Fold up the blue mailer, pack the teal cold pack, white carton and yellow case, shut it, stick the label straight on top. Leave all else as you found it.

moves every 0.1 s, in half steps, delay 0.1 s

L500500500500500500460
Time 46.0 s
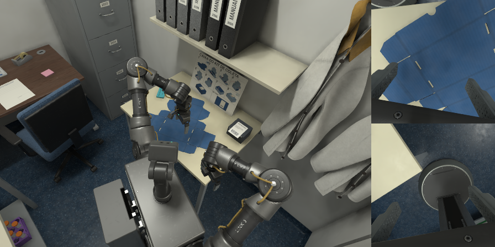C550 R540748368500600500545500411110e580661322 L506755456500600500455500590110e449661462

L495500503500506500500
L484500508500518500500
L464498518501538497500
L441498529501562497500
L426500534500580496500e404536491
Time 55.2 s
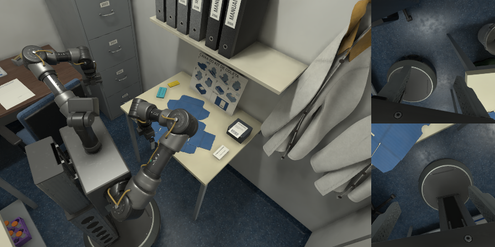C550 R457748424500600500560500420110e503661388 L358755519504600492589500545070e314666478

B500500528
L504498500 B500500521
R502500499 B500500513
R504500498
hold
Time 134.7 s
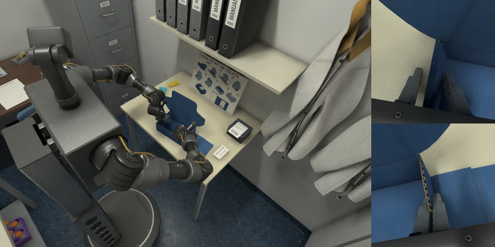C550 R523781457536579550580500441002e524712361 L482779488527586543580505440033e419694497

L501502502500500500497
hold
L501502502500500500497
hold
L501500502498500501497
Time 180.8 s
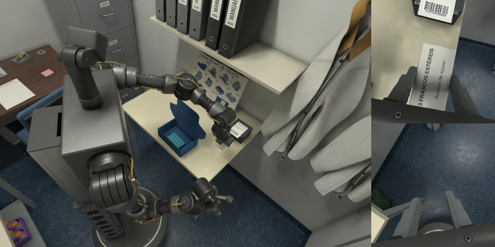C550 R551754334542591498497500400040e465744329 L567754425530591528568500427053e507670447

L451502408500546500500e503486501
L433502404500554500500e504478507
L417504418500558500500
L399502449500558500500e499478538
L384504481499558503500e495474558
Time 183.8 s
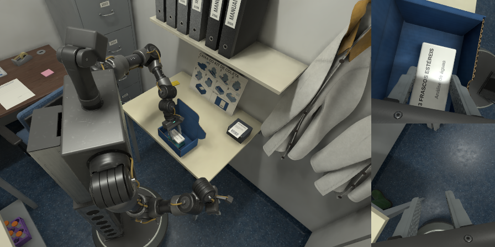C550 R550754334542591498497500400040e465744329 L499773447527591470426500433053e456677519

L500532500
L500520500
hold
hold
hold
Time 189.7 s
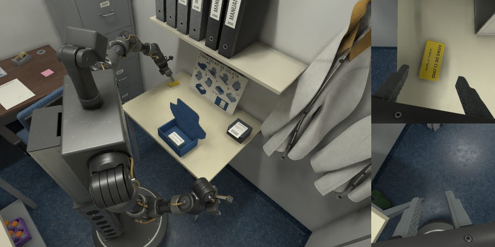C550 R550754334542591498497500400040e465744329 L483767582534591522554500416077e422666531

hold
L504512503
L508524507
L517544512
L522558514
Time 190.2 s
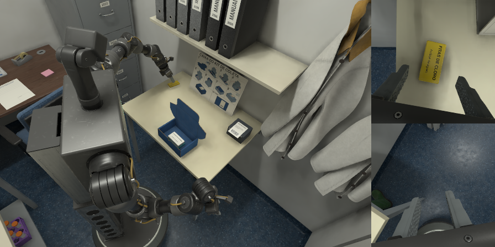C550 R550754334542591498497500400040e465744329 L484770583534591522554500416077e424668530

L525560514
L520552513
L513538509
L509524505
L504510503
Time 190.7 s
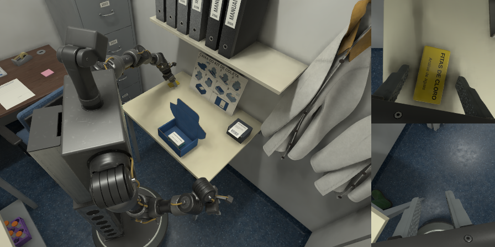C550 R551754334542591498497500400040e465744329 L489783586534591522554500416077e438683524

hold
L500500500
hold
hold
L500500500500500500460
L500500500500500500460
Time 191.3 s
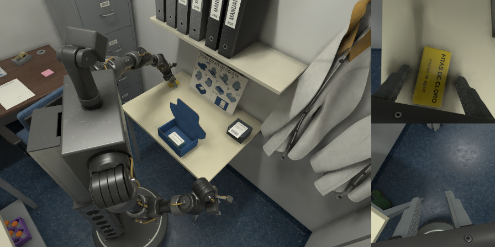C550 R550754334542591498497500400040e465744329 L490784586534591522554500416077e440685522

L500500500500500500460
L500498500500500500460
L499498498500500500460
L499500498500500500490
L500492500500500500490
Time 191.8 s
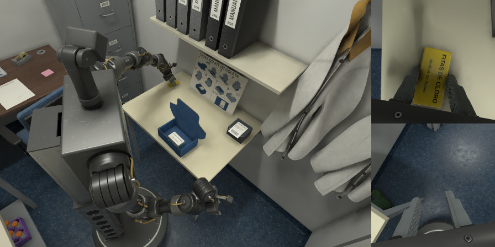C550 R550754334542591498497500400040e465744329 L490784586534591522554500416044e440685522

L502478499500500500490
L500448500
L500418500
L500396500
L499390498
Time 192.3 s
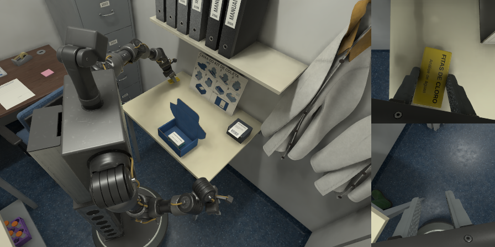C550 R551754334542591498497500400040e465744329 L490772586534591523554500416044e435675527

L499404498e465432519
L499432498e481452511
L502462499
L500484500498500501500
hold
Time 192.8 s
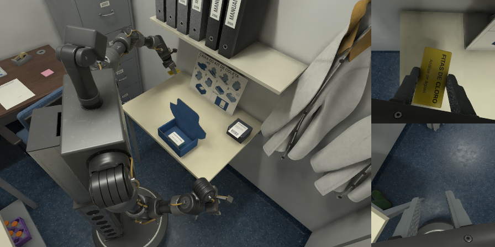C550 R550754334542591498497500400040e464743328 L490754586534591522554500416044e427660531

hold
L500500500
B500500501
B500500508
L500500500 B500500523
L496500502 B500500540
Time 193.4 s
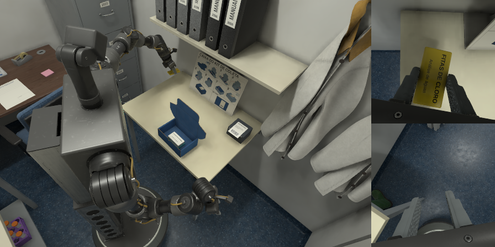C550 R551754335542591499497500400040e465743328 L488754586534592522554500416044e426660531

R497498504 L493500504 B500500553
R497498504 B500500563
R499498503 L496500500 B500500570
B500500572
L499498498 B500500569
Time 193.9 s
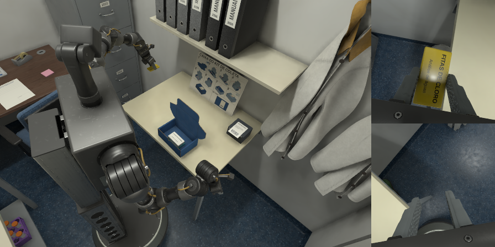C550 R555754366541591508520500402040e474743341 L438754597528592529572500430044e385660528

B500500562
B500500552
L504498498 B500500539
R503502496 L506498499 B500500521
hold
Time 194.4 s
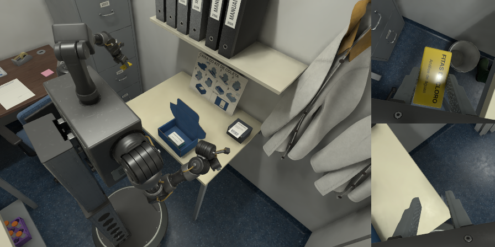C550 R553754391539591515537500407040e478743350 L396754596523591533583499445044e361660521

R503502496 L509498500
L504500500
L500500500
hold
hold
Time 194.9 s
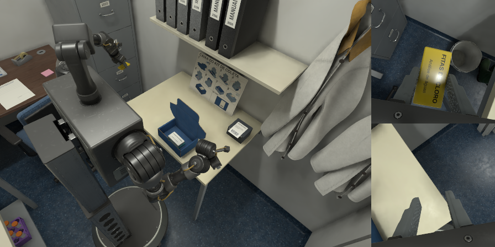C550 R554754392539591516538500408040e478743351 L394754596522592534584500446044e360660520

hold
hold
L513500485500504500500
L525500465500512500500
L547500437500522500500
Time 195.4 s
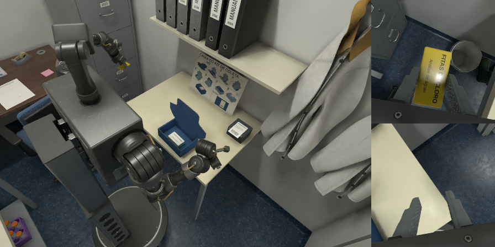C550 R553754392539591516538500408040e478743351 L395754595522592533583500445044e359660520

L564500413500530500500
L579500397500536500500
L582500391500538500500
L584500390499538498500
L586502389499538498500
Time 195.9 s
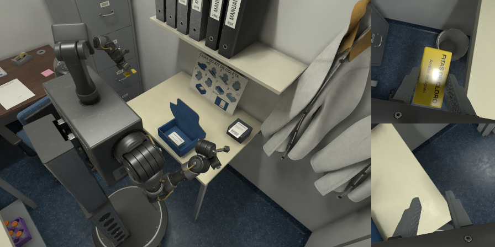C550 R553754392539591516538500408040e478743351 L413754571531591527564501423044e351658518

L584502390497538499500e517496507
L584502390498540501500
L586502389500540500500
L586502389500538500500
L584502390499538498500
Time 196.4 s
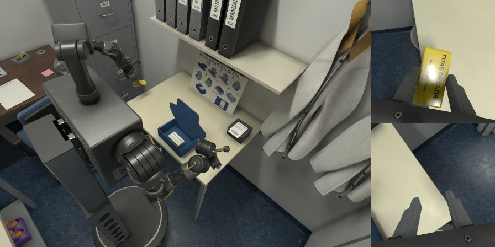C550 R553754392539591516538500408040e478743351 L432754546537591516538501407044e356658519

L584500390497538499500e562506517
L582502391498538501500e573504518
L579500390500538500500e579504515
L567502382500538500500
L548502376500538500500
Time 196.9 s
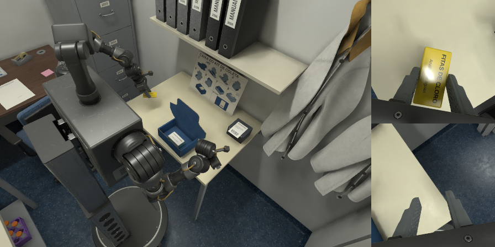C550 R553754392539591516538500408040e478743351 L453755518540591502505500400044e372660523

L523502370500538500500
L507500369499538498500
L510500375497538499500
L524500386498536501500e577512498
L549502405500534500500e599508494
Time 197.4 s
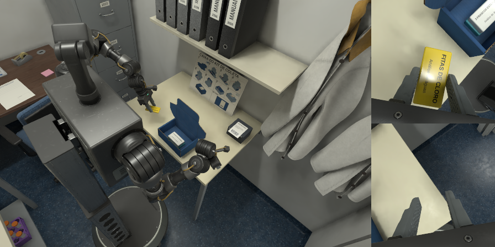C550 R553754392539591516538500408040e478743351 L460755486539591489472500404044e386664524

L569502417500532500500
L583500428500530500500
L585498432500530500500
L585500432500530500500
L583500433500528500500
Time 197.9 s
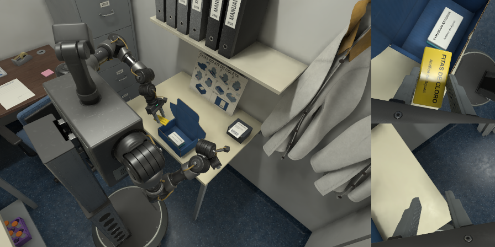C550 R553754392539591516538500408040e478743351 L477756464534591478446500416044e413666520

L580500436500528500500e602498454
L576500438499528498500e590494456
L559500453499520498500e566498463
L539500470500512500500
L516500488500506500500
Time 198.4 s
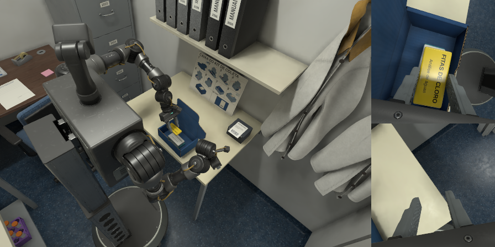C550 R554754392539591516538500408040e478744351 L497756448528591470427500431044e439666508

hold
hold
hold
hold
hold
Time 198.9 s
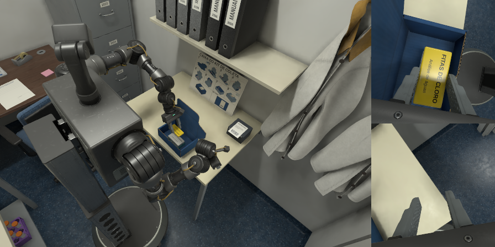C550 R553754392539591516538500408040e478744351 L498756447528591470426500433044e439666508

hold
L499500498
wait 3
L498514501
L498532501502502499500
L498552501
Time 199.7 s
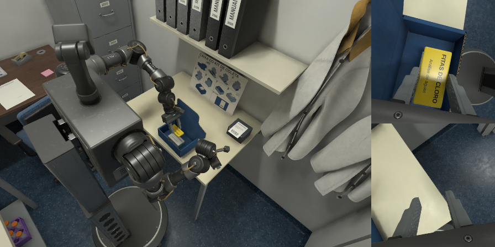C550 R553754392539591516538500408040e478744351 L498758447527591470426500433044e439668507

L501560502
L500562500
L500554500
L500540500
L498526501
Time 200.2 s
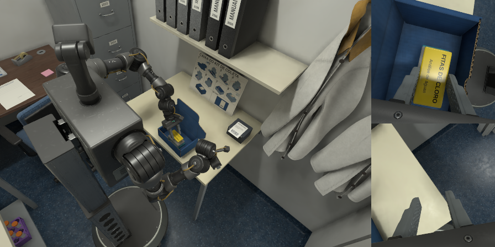C550 R553754392539591516538500408040e478744351 L498772447527591470426500433044e439678504

L500512500
hold
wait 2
L500498500500500500512
hold
hold
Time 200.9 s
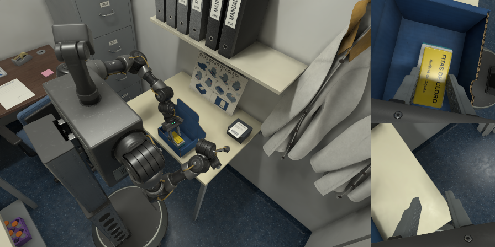C550 R553754392539591516538500408040e478744351 L498774447528591470426501433044e439679504

hold
hold
hold
L500492500
L500478500498498501500
L500452500
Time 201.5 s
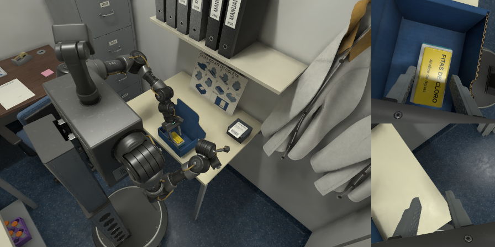C550 R553754392539591516538500408040e478744351 L498774447528591470426501433056e439679504

L500428500
L500420500
L500438500
L500464500
hold
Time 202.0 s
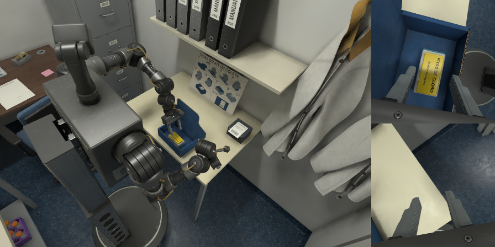C550 R553754392539591516538500408040e478744351 L498758447528591470426500432056e439669507

L500496500
hold
hold
hold
R505496502501500497500
R513490505503498492500e517500480
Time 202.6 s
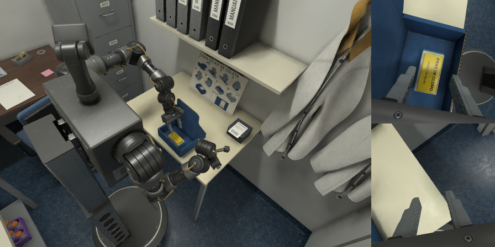C550 R554754393539591516538500408040e478744351 L498757447527591470426500432056e439668508

R524482508505498487500e530502465
R530476512505496482500e540502454
R535470516507494479500e550502444
R535468521509490478500e559498433
R532468524510488475500e564492422
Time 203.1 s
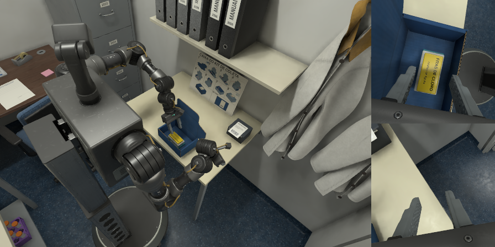C550 R560748395551584521541498409040e486744342 L498757447527591470426500432056e439668508

R524470526512484474500e571484414
R514476524511482477500e574476406
R503486521511480481500e573468404
R493496517511478486500e573460404
R483508511508476489500e571450405
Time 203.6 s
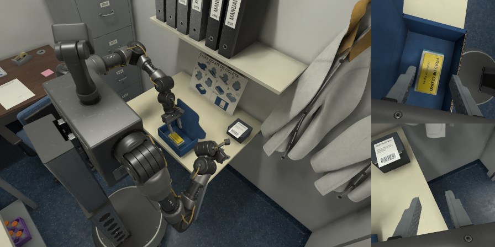C550 R564743402561569538555497417040e509737315 L498757447527591470426500432056e439668508

R476518501506476495500e567444409
R473526491504478498500e559440415
R471532481501480502500e553436423
R471534472500484504500e547436432
R473532469499486507500e542438441
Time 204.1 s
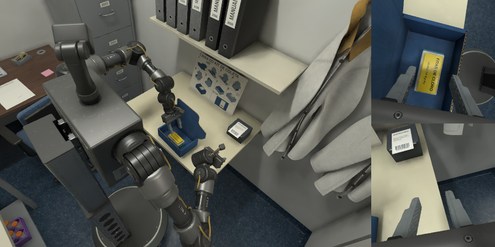C550 R559748399556567549568497427040e521725298 L498757447527591470426500432056e439668508

R476528469499488507500e534446452
R481522471498490505500e528452462
R487518478498494505500e521466474
R493510486e512480488
Re505490496 L500500500
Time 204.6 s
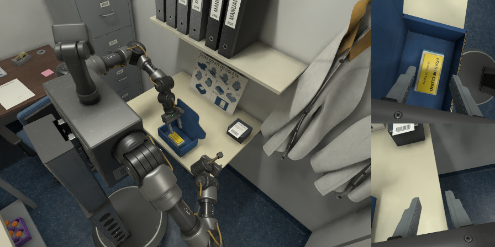C550 R554754392548571552573500432040e529712287 L498757447527591470426500432056e439668508

hold
hold
hold
hold
L489498510501490502484
L473496522502476504500
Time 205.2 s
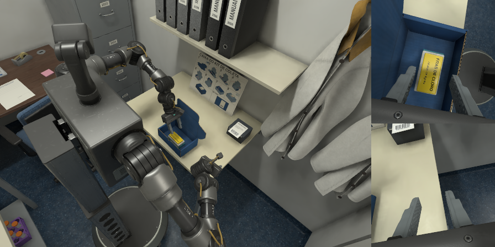C550 R554754392548571552574500432040e530711286 L498757447527591470426500432056e439668508

L445494543504456505500e454494529
L423496560505438506500e440490536
L406496573504424507500e429490537
L402498577503418510500e432490534
L400498578503416510500e438486528
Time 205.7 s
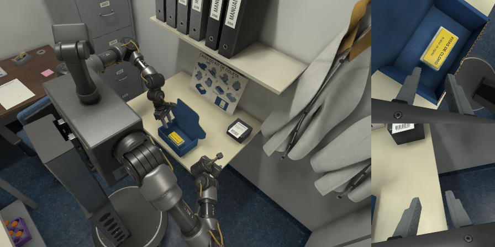C550 R554754392548571552574500432040e530711286 L484755459533593485460500408040e427666515

L404498581501416511500e443482521
L412498583501418511500e448480521
L424500586498420510500e452478515
L443500588498426510500
L461498593495430509500
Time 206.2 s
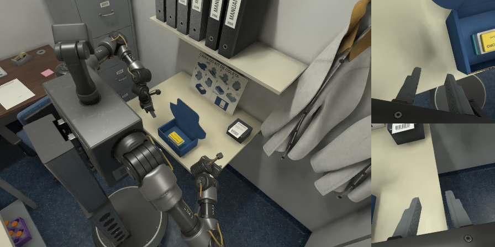C550 R554754392548571552574500432040e530711286 L461755479527596508532499405040e411662521

L470496593495436509500
L477496585496442506500
L484498563498456505500
L489498541499472503500
L495498518501488502500
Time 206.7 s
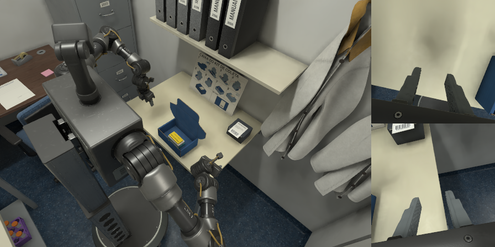C550 R554754392548571552574500432040e529711286 L453754501514598516576499435040e401657524

L498500505501496502500
L500500500
hold
hold
R495494509503490496500 L506496499495494503500
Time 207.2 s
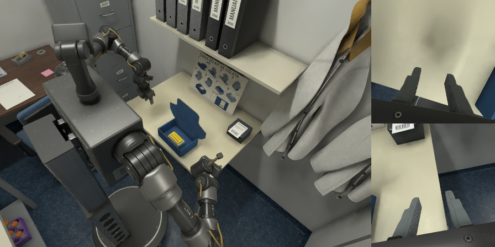C550 R554754392548571552574500432040e529711286 L452754503512598516579500439040e401657524

R493486521508480494500 L513492496486484507500
R485474538515462490500 L523486493473470513500
R480462554522448487500 L531482491462458519500
R476456565527438487500 L540478491453450518500
R475454568530434489500 L543476488449448518500e530498492
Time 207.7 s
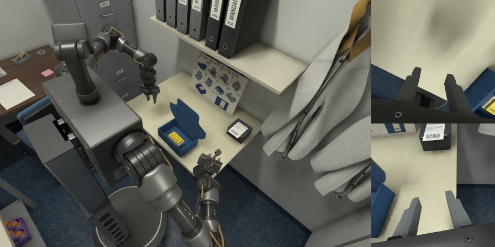C550 R550748401535560572590500456040e530709284 L458751502501600497591498460040e405655523

R474454566532434493500 L541476489446448513500e520502495
R474452566534434497500 L541474489446446509500e511516499
R474452566533434499500 L539476490445446502500e492528502
R474456564532434502500 L539478488445448498500
R474456564530436507500 L539478490447450492500
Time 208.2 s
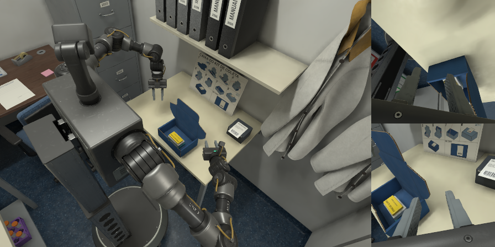C550 R543736420483533593598500518040e541706294 L469744498508585448599498512040e408659522

R475456563529436510500 L539478490450450489500
R475456562529438513500 L539478490452450484500
R476458556525442514500 L537478489454450478500
R482466545517456512500 L535478490457452476500
R489476528511472508500 L530480492462456476500
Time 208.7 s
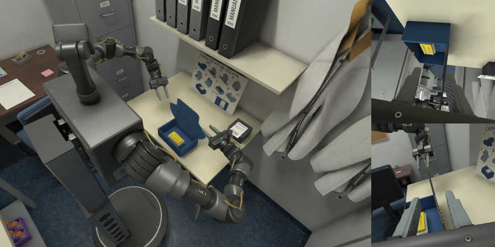C550 R538727433440509579580500561040e550706317 L479739496541558430587499549040e396671522

R495488512506486504500 L523484493471466481500
L514488493482478486500
L509492496492488493500
hold
hold
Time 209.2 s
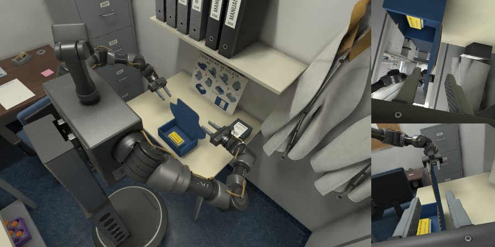C550 R537724435433505574574500567040e553703328 L483736495562539432574500567040e383683519

hold
hold
R495502503 L506504490
R490502507 L515508481
R483502515 L526516467
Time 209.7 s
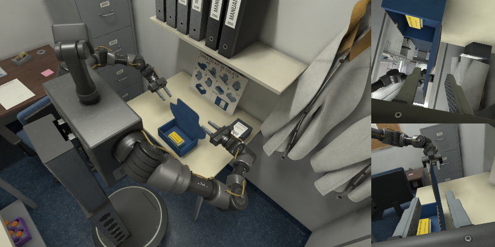C550 R536725436433505574574500567040e553704328 L484737494562539432574500567040e383684519

R478502524 L536522460
R474502528 L543526452
R470502530500502500500 L547528450
R472502529 L545528451500502500500
R473502527 L542526455
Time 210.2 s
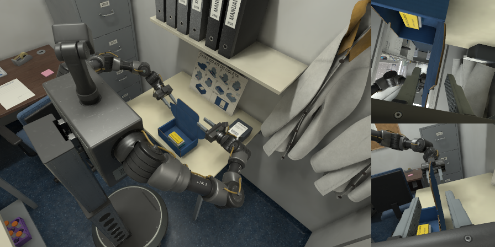C550 R530725442433505574574500567040e551707331 L494743483562539432574500567040e390690516

R480502519 L532520464
R488500512 L520512477
R494500505 L508506489
hold
hold
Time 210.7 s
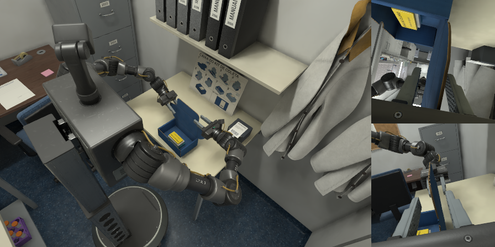C550 R527725446433505574574500567040e549709334 L500747476561539431575500567040e397695513

R500500500500500500460 L500498500500500500460
hold
hold
hold
hold
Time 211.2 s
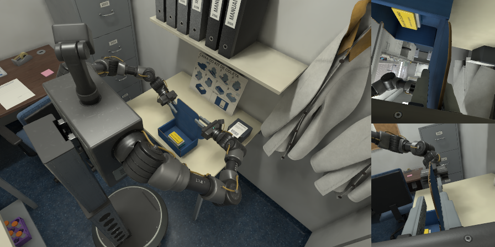C550 R527726446433505574574500567016e549709334 L500747476561539431575500567007e397695513

hold
hold
hold
R496500495513500485500
R491500491527500469500
R487504486543500452500
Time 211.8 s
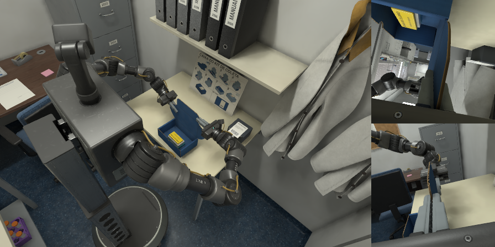C550 R526726446434505575574496567002e549709334 L500747476561539431575500567003e397695513

R484506486553500440500
R483512484560500432500
R483516484564500426500
R487520486566500425500
R488524490568500424500
